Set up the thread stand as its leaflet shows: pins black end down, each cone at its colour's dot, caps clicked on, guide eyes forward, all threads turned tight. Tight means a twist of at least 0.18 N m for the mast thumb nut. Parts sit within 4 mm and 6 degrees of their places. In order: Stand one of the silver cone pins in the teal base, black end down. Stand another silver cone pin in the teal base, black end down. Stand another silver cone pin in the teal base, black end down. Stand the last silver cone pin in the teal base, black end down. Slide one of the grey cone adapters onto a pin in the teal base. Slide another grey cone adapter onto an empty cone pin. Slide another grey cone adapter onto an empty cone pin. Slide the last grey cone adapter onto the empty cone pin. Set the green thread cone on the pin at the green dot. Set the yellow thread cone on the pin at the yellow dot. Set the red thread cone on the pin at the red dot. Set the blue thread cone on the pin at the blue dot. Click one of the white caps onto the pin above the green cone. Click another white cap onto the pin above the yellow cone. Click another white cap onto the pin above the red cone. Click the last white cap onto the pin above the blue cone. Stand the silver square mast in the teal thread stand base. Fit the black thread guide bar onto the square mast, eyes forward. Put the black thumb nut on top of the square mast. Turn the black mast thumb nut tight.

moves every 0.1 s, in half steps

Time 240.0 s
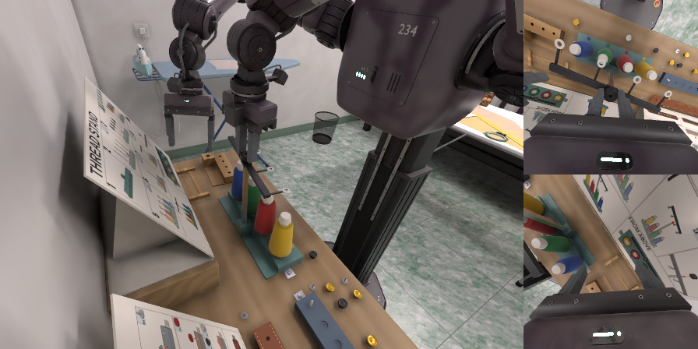C537 R459587393500596474400500500089e486497477 L496574364500600500559500420025e552475321

L502500499500604502500e508474525
L502500499500604502500
L504500499500604502500
L504500499500604500500
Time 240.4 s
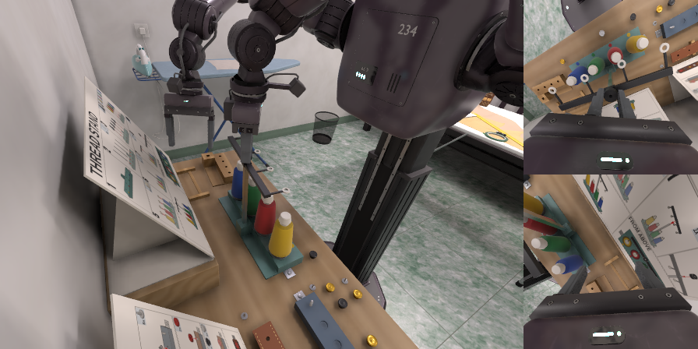C537 R459587393500596474400500500089e486497477 L496574364500600500485500401025e554469326

L502500500500604500500
L502500500500604500500e507478537
L502500499500604502500
L502500499500604502500
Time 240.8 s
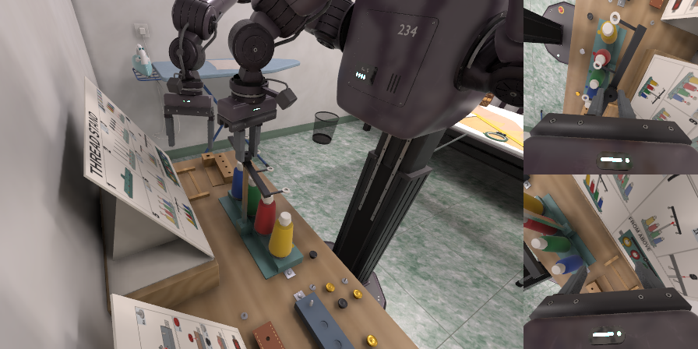C537 R459587393500597474400500500089e486497477 L496575364500600500419500441025e557464332

L502500499500604502500e500492518
L502500499500604502500e495502505
L502500500500604500500e496504501
L502500500500604500500e497504505
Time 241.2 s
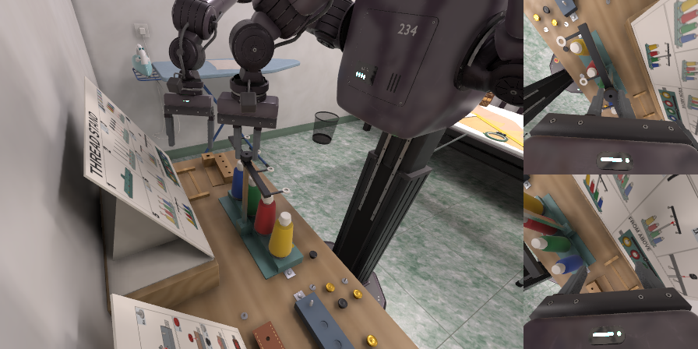C537 R459587393500597474400500500089e486497477 L496575364500600500401500516025e557463335

L502500500500604502500
L504500501500600502500
L504500501500586502500
L502500499500564500500
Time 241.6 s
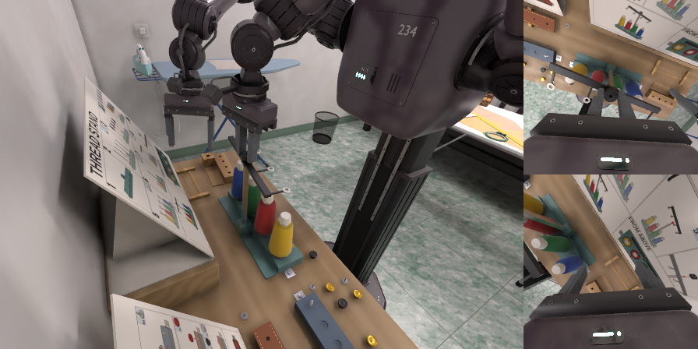C537 R459587393500596474400500500089e486497478 L496575364500600500437500578025e559460340

L502500499500534500500
hold
hold
L504500499500500500510
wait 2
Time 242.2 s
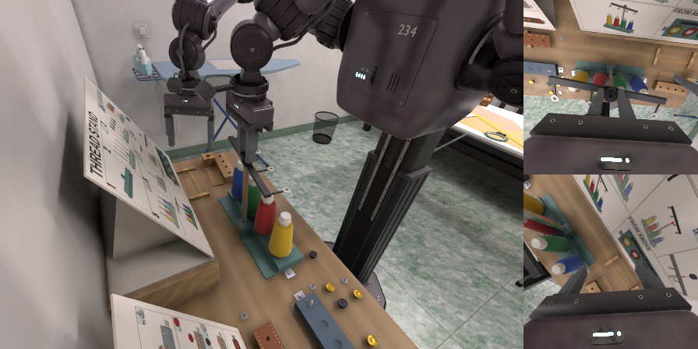C537 R459587393500596474400500500089e486497477 L496575364500600500450500587025e559460341

hold
hold
hold
hold
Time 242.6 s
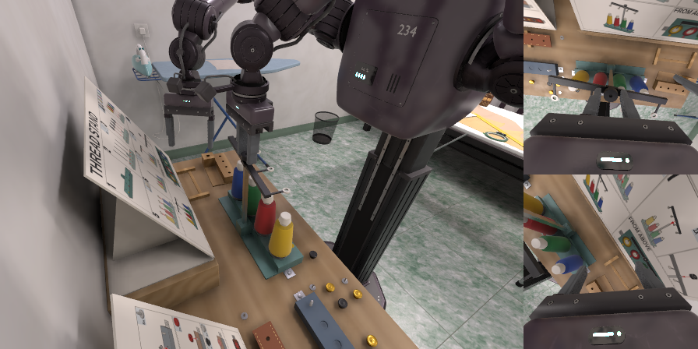C537 R459587393500596474400500500089e486497477 L496575364500600500450500587035e559460341

L502498499500484500500
L502498499500458500500
L502498500502432500500
L502498500501412502500
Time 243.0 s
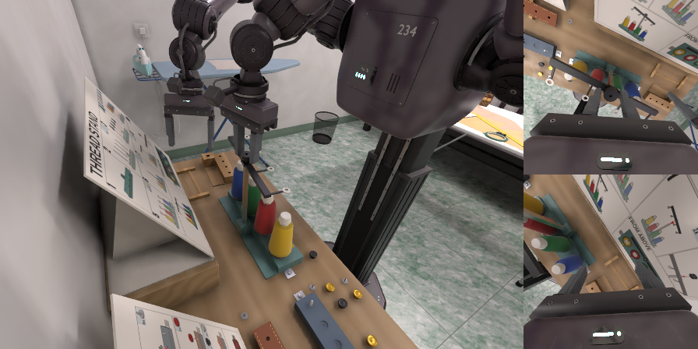C537 R459587393500596474400500500089e486497478 L496575364500600500421500562035e558461338

L502500499500402502500
L504500499500398500500
L502498500500398500500
L502498500500398500500
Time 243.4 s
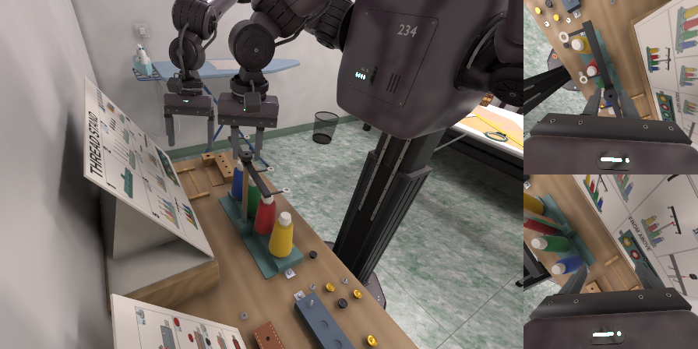C537 R459587393500596474400500500089e486497478 L496575364500600500401500489035e556465331

L504500499500398500500
L504498499502398500500
L504498499502398500500
L502498499500398500500e485524484
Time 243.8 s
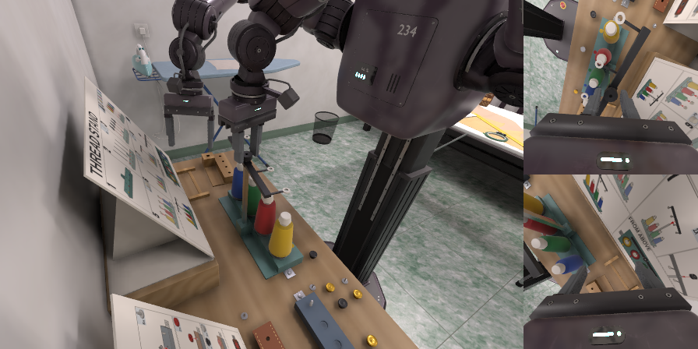C537 R459587393500596474400500500089e486497478 L496575364500600501437500423035e554471324

L502500500500398500500
L502500500500398500500
L504500499500398500500
L504498499500398500500
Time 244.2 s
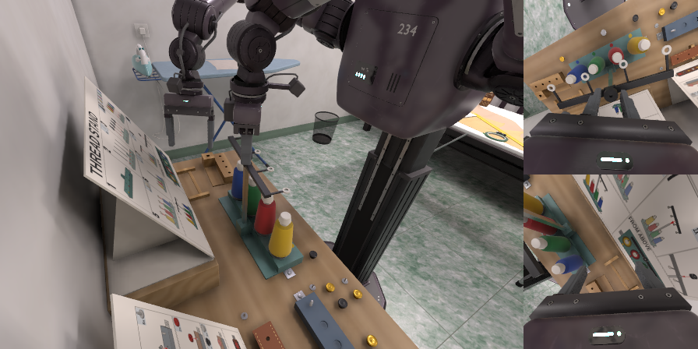C537 R459587393500596474400500500089e486497478 L496575364500600500509500400035e551477319

L504498499500398500500e490524489
L504498499500398500500
L502498500500398500500
L502500499500398500500e491520494
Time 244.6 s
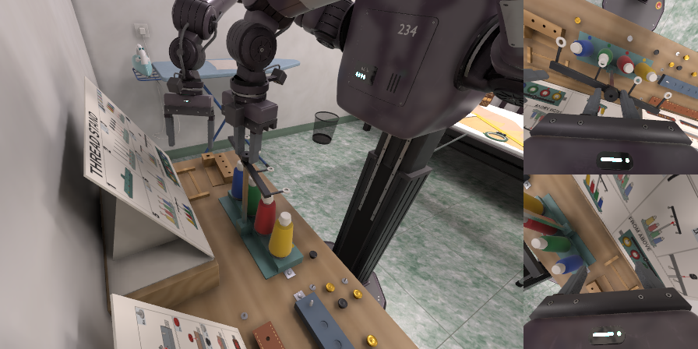C537 R459587393500596474400500500089e486497478 L496575364500600500576500435035e550482316

L502500499500398500500e496504501
L504498501500398500500e497502503
L504498501500398500500e499500504
L504500499500398500500e498504501
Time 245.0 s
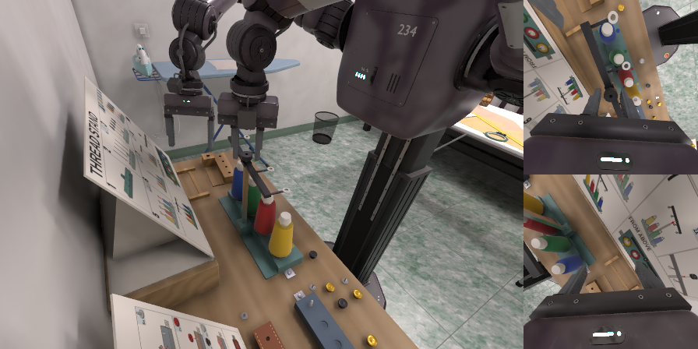C537 R459587393500596474400500500089e486497478 L496575364500600500600500507035e550483316

L502498499500398500500e497500503
L502498499502398500500e498502501
L504498499502398500500e500500502
L504500499500398500500e498504501
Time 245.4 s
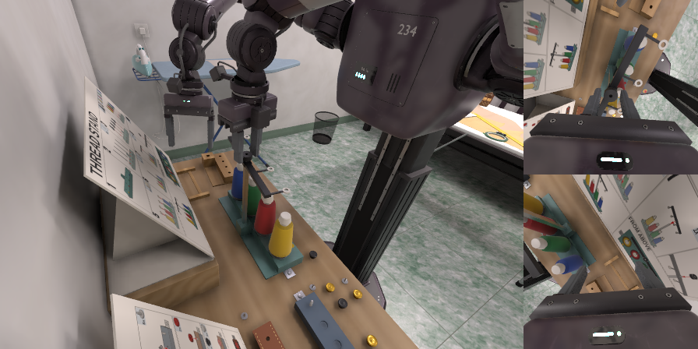C537 R459587393500597474400500500089e486497478 L496575364500600500566500575035e550483316

L502500500500408500500e497498505
L502498500500424500500
L504498499500452500500
L504500499500480500500
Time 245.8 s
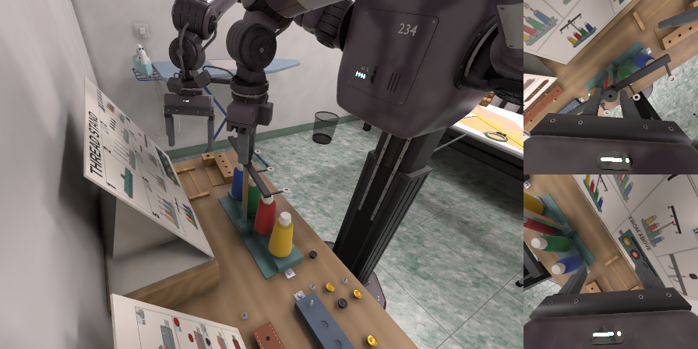C537 R459587393500596474400500500089e486497478 L496575364500600500524500597035e549483316

hold
hold
L504498499500500500494
hold
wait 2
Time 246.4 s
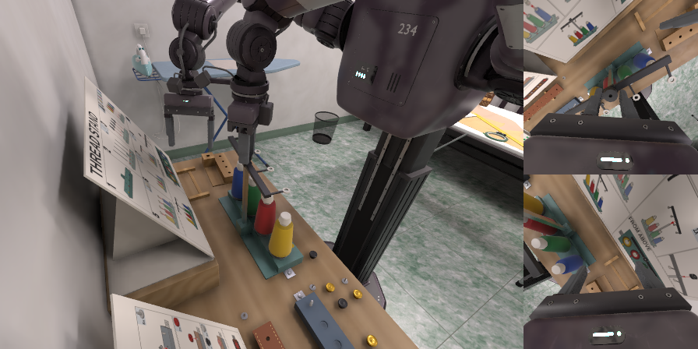C537 R459587393500596474400500500089e486497478 L496575364500600500524500597029e549484316

L502500499500500500494
L502500499500500500494
L504498501500500500494
hold
L502498499502502500494
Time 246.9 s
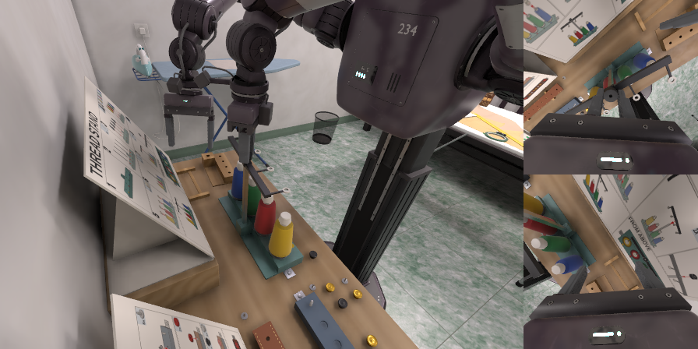C537 R459587393500596474400500500089e486497478 L496575364500600500523500597025e549484316

L502498499502518500500
L504498499500542500500e504486509
L504498501500570502500
L502498500500590500500
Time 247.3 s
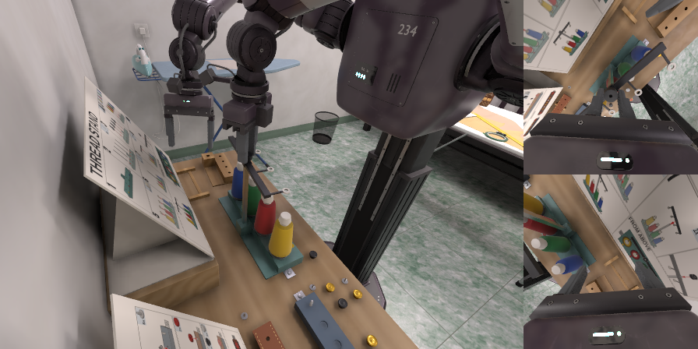C537 R459587393500597474400500500089e486497478 L496575364500600500552500585025e550481317

L502500500500602500500e506476518
L502500499500606500500
L504500499500606500500
L504500499500606500500e507474520
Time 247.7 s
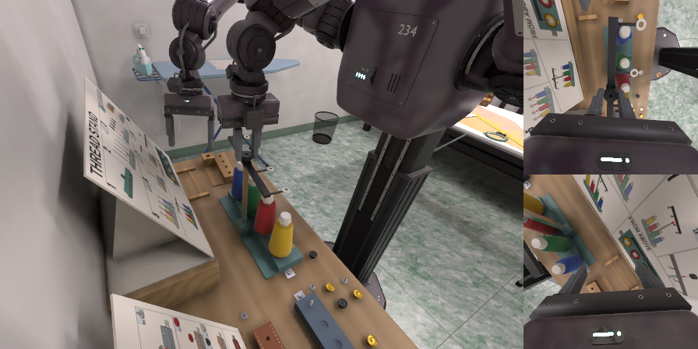C537 R459587393500596474400500500089e486497478 L496575364500600500597500524025e552476321

L504500499500606500500
L502500499500604500500
L502500499500604500500e507476529
L504500499500606500500
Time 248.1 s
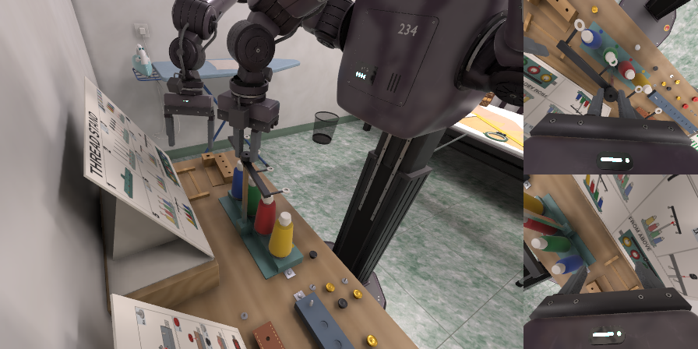C537 R459587393500597474400500500089e486497477 L496575364500600500585500447025e554470326

L504500499500606502500
L502500499500606500500
L502500499500606500500e507478537
L502500499500606502500
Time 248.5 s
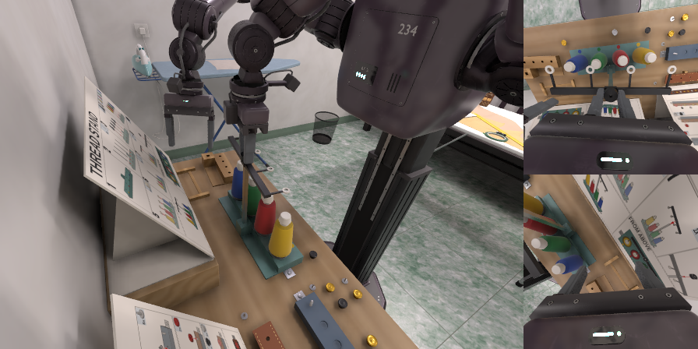C537 R459587393500597474400500500089e486497477 L496575364500600500521500402025e556464332

L504500501500606502500e501492519
L502500499500604500500e497502505
L502500499500606500500e497502503
L502500499500606500500e497502503
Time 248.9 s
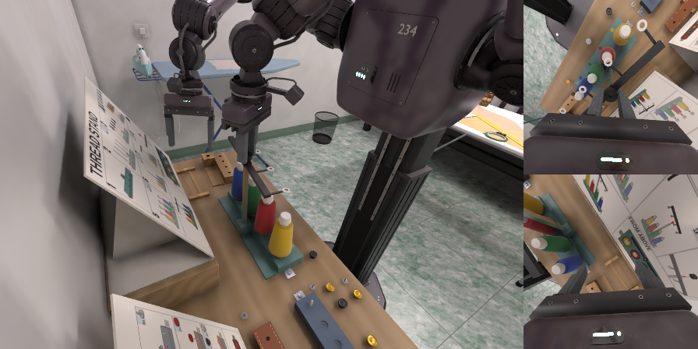C537 R459587393500596474400500500089e486497477 L496575364500600500444500417025e557463335

L502500500500606502500e496504501
L502500500500606502500e494506499
L502500499500606500500e496504501
L502500499500606500500e495502503
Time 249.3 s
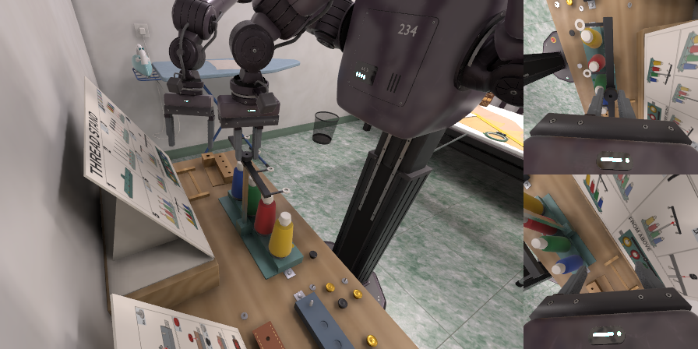C537 R459587393500596474400500500089e486497477 L496575364500600500401500483025e557463335

L502500499500604502500e496504499
L504500501500604502500e496506499
L502500499500606500500e497502505
L502500499500606500500
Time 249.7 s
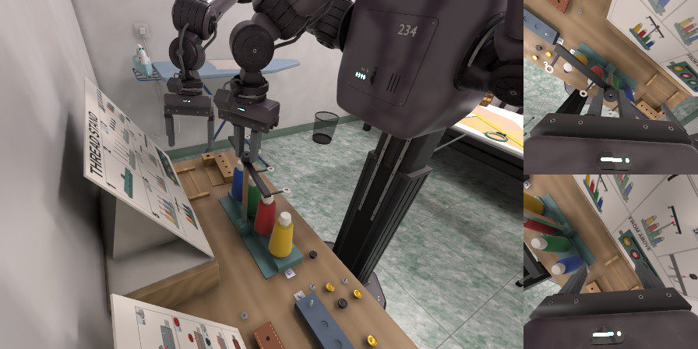C537 R459587393500597474400500500089e486497477 L496575364500600500419500559025e557463335

L502500500500594502500
L504500501500578502500
L502500499500550500500
L502500499500522500500
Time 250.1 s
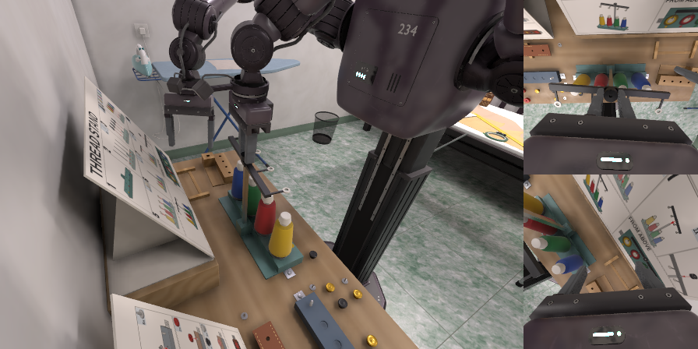C537 R459587393500596474400500500089e486497477 L496575364500600500464500593025e559460340

hold
hold
L504500499500498500510
L502500499500498500509
hold
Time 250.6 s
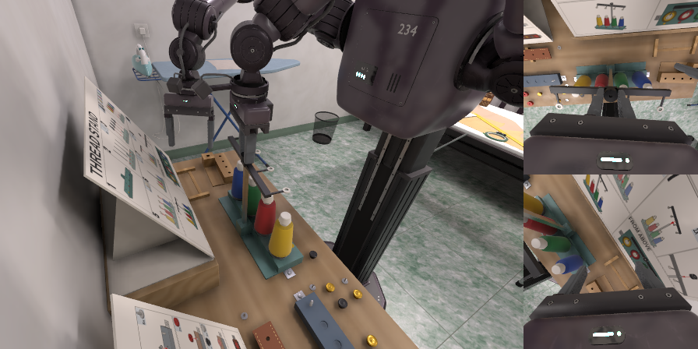C537 R459587393500596474400500500089e486497477 L496575364500600500466500594025e559460340

hold
hold
hold
hold
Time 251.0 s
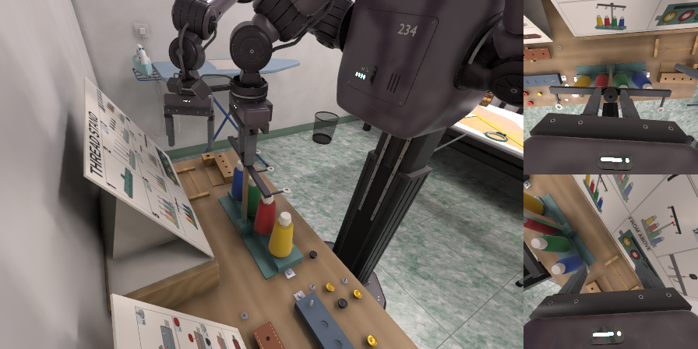C537 R459587393500596474400500500089e486497477 L496575364500600500466500594034e559460340

L504498499500484500500
L504498499500458500500
L502498500501430502500
L502498500501408502500
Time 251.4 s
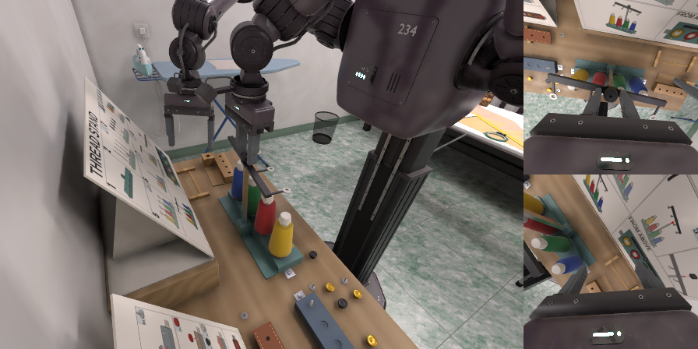C537 R459587393500596474400500500089e486497477 L496575364500600500446500584034e558461337

L504500499500398500500
L502498499500394500500
L502498499500394500500
L504498499500394500500
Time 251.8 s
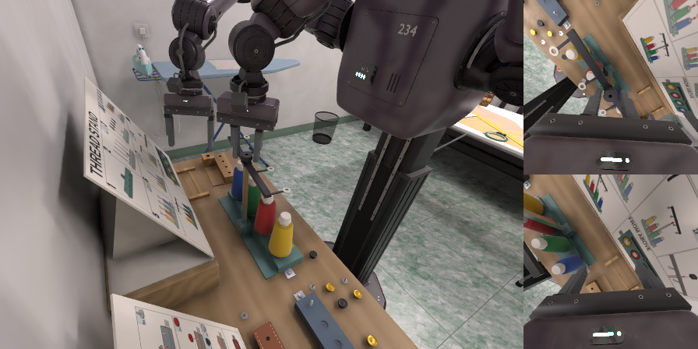C537 R459587393500596474400500500089e486497477 L496575364500600500401500513034e556466330

L504500499500394500500
L504500501500394500500
L502498500500394500500
L502498499500396500500e488524481
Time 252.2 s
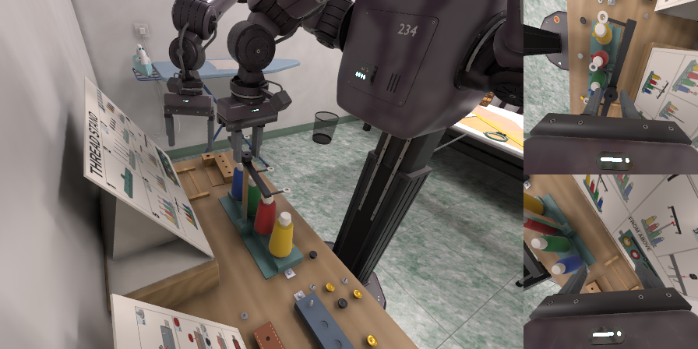C537 R459587393500596474400500500089e486497478 L496575364500600500422500437034e553472324

L502500499500396500500
L504500501500394500500
L504500499500394502500
L504498499500394502500e491526485
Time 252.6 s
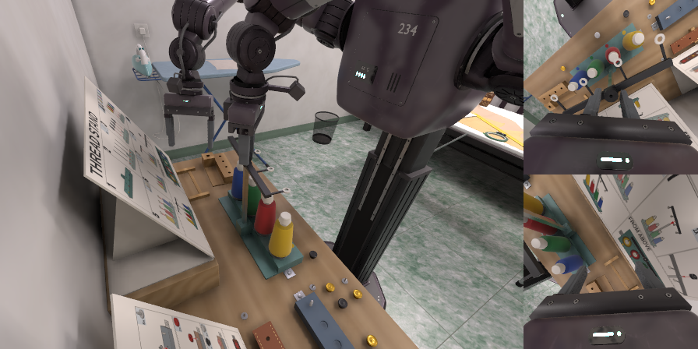C537 R459587393500596474400500500089e486497478 L496575364500600500491500400034e551478319

L504498499502394500500
L502498500500394500500
L502500499500394500500
L502500500500394500500e496508499
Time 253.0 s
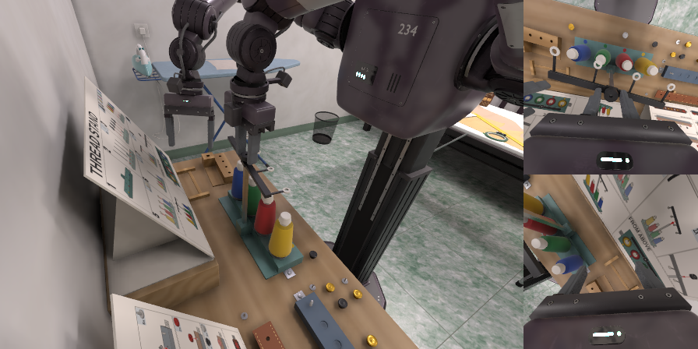C537 R459587393500596474400500500089e486497478 L496575364500600500566500425034e549484316

L504498499500394500500e499496506
L504498499500394500500e499496506
L504498501502394500500e498502501
L504498499500394500500e499500504
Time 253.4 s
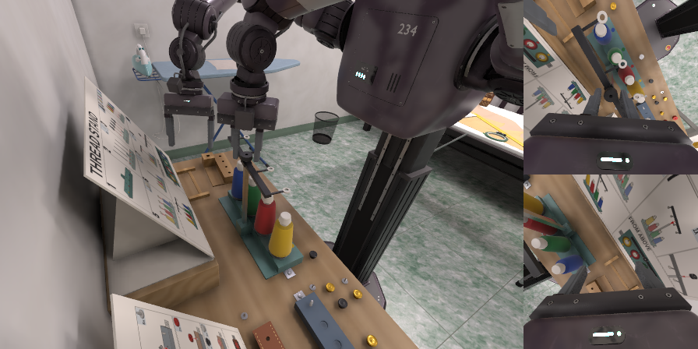C537 R459587393500596474400500500089e486497478 L496575364500600500600500495034e549483316

L502500499500394500500e497504503
L502500500500394500500e497502503
L502498500502394500500e496504501
L504498499502394500500e498500501
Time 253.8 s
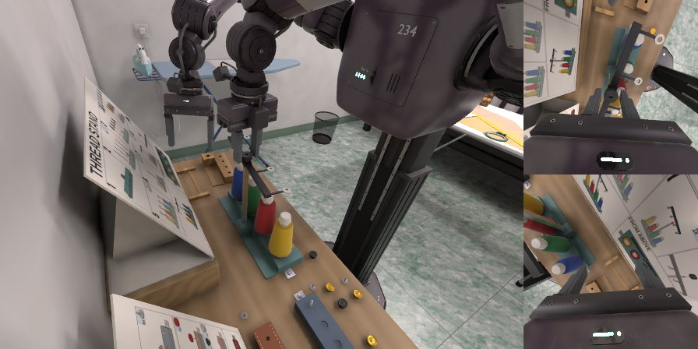C537 R459587393500596474400500500089e486497478 L496575364500600500573500569034e549483316

L504498499500406500500
L504498499500424500500e496508501
L502500499500450500500
L502500499500478500500
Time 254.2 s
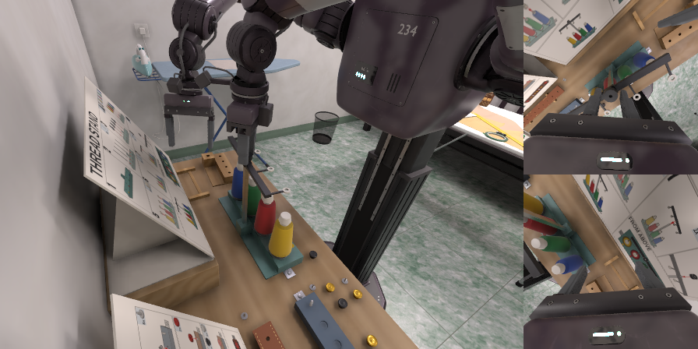C537 R459587393500597474400500500089e486497478 L496575364500600500524500597034e549484316

hold
hold
L504498499500502500494
hold
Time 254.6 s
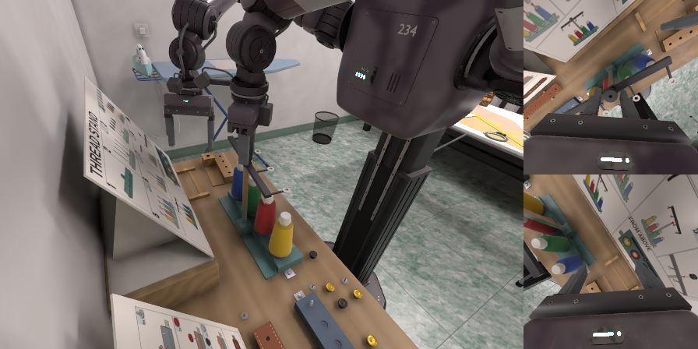C537 R459587393500596474400500500089e486497478 L496575364500600500522500598034e549484315

hold
L502498499500500500494
hold
L504498499500500500494
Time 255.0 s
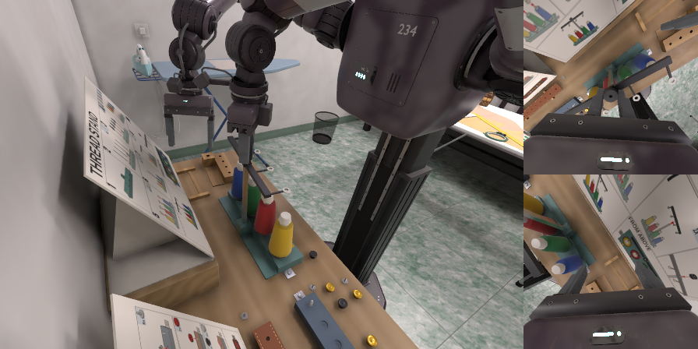C537 R459587393500596474400500500089e486497478 L496575364500600500522500598025e549484316

Le501494504
hold
hold
L502498500500516500500
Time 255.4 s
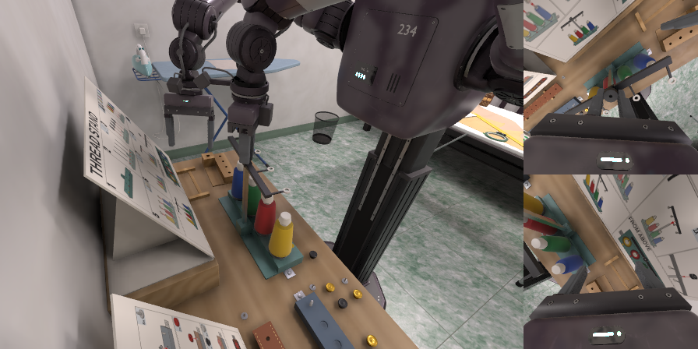C537 R459587393500596474400500500089e486497478 L496575364500600500524500597025e549483316

L502498500500542500500
L502498499500570502500
L504500499500592502500e505478514
L504500499500602500500
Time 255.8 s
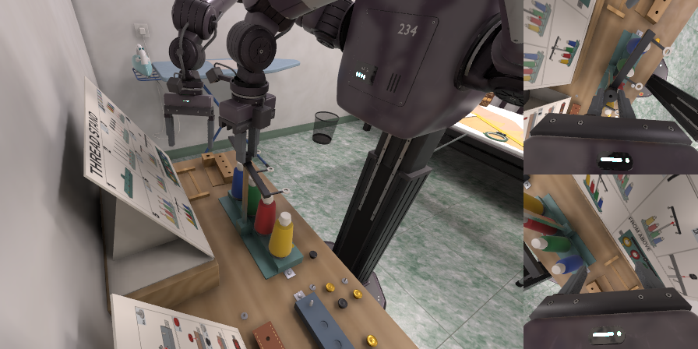C537 R459587393500596474400500500089e486497478 L496575364500600500573500569025e550480317

L502500499500604500500
L502500499500606500500e507474522
L502500499500606502500
L504500499500606502500
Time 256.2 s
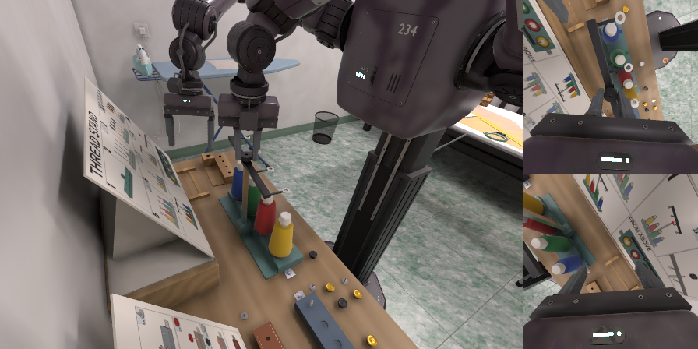C537 R459587393500596474400500500089e486497477 L496575364500600500600500496025e552474321

L502500499500606502500e506476526
L502500499500606502500
L502500499500604502500
L502500500500604502500e506478532
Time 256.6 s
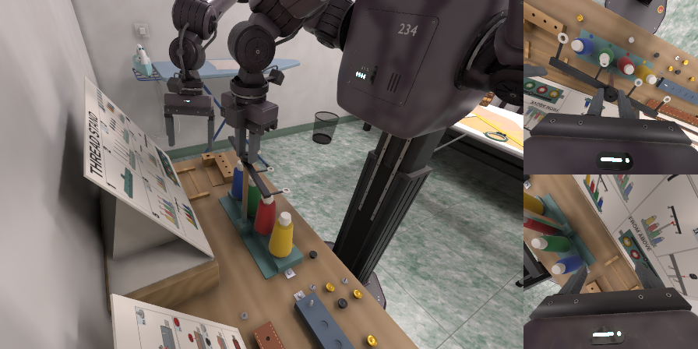C537 R459587393500596474400500500089e486497477 L496575364500600500567500426025e554469326

L502500499500606502500
L502500499500606500500
L502500499500606500500
L502500499500606502500
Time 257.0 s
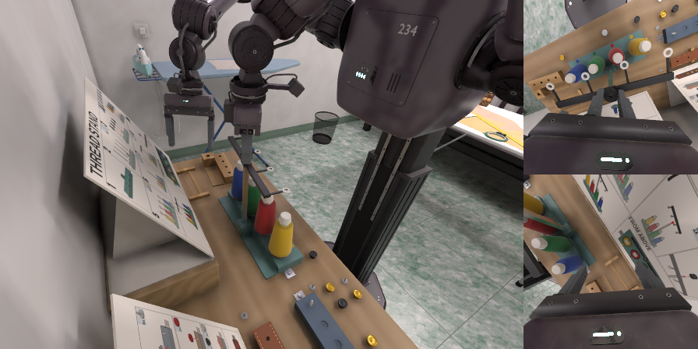C537 R459587393500596474400500500089e486497477 L496575364500600500493500400025e556464333

L504500499500606502500e499498512
L502500499500604502500e496504501
L502500499500604500500e494504500
L502500499500606500500e494506500
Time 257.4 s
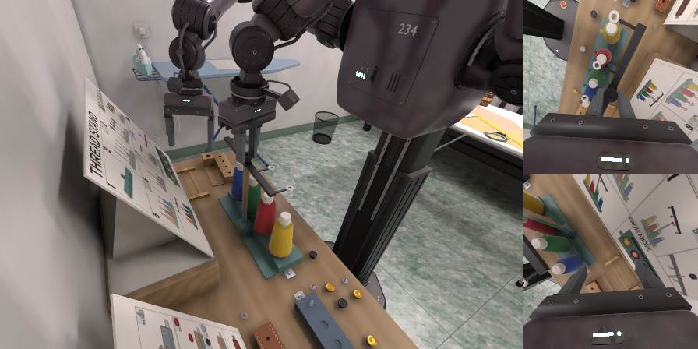C537 R459587393500596474400500500089e486497477 L496575364500600500424500436025e557463334

L502500500500606500500e494506500
L502500500500606502500e495504503
L504500501500606502500e495504503
L504500499500606500500e496506499
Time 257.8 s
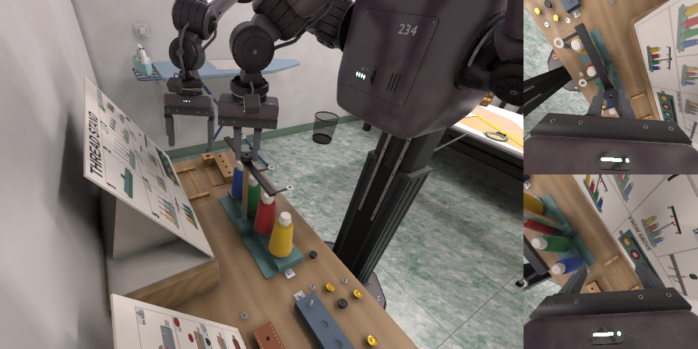C537 R459587393500596474400500500089e486497477 L496575364500600500401500510025e557463334

L502500499500606500500e497502505
L502500499500606500500e496500507
L504500501500606502500
L502500499500594502500
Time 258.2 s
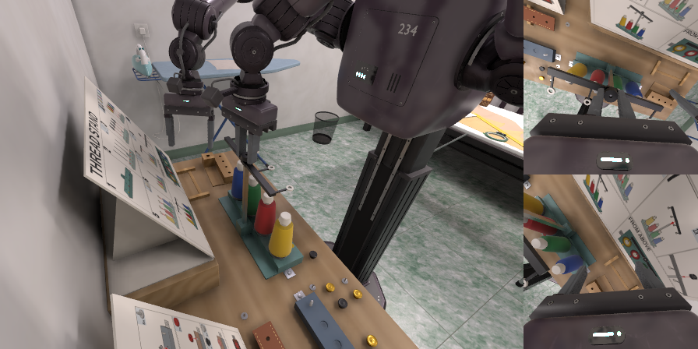C537 R459587393500596474400500500089e486497477 L496575364500600500437500578025e558462336

L502500499500576500500
L502500500500550500500
L504500499500522500500
hold
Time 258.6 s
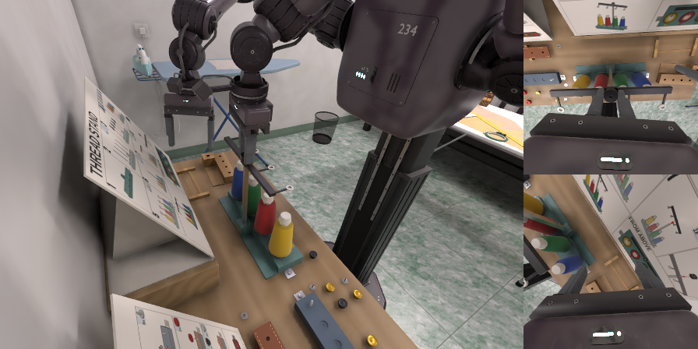C537 R459587393500596474400500500089e486497477 L496575364500600500464500593025e559460340

hold
L502500499500498500510
hold
hold
hold
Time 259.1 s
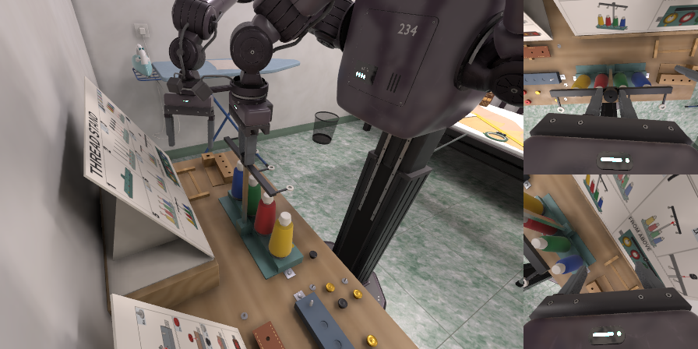C537 R459587393500596474400500500089e486497477 L496575364500600500463500593035e558460340

hold
L504498501500484502500
L504498501500458500500
L504498499500430500500
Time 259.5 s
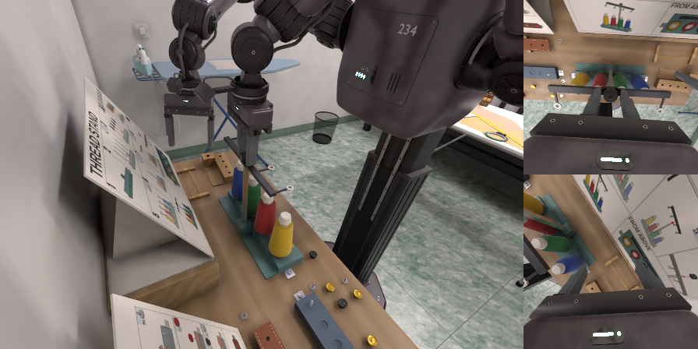C537 R459587393500596474400500500089e486497477 L496576365500600500450500587035e558461339

L502498499500410500500
L502498499500398500500
L502498499500394500500
L502498499500396500500
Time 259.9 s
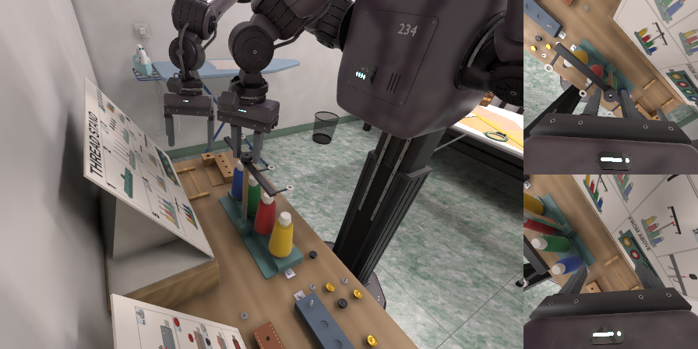C537 R459587393500596474400500500089e486497477 L496575364500600500405500530035e556465332

L504500499500396500500
L504500501500394502500
L502498500500394502500
L502498499500396500500
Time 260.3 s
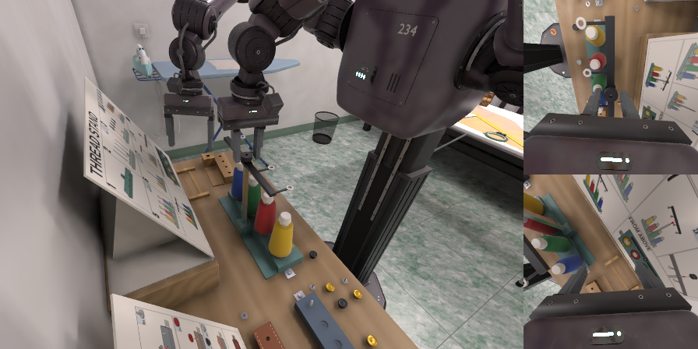C537 R459587393500596474400500500089e486497478 L496575364500600500412500453035e553471325

L504500499502396500500
L504500501502394500500e490526481
L504498499500394500500
L502498499500394500500
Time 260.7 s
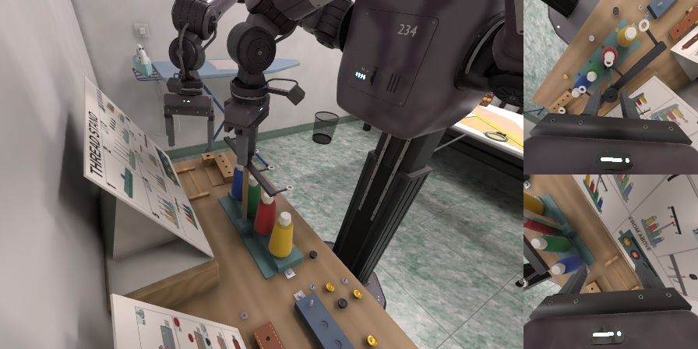C537 R459587393500597474400500500089e486497478 L496575364500600501463500407035e552476320

L502498499500394500500
L502500499500396500500
L504500501500396500500
L504498501500394500500e491520494
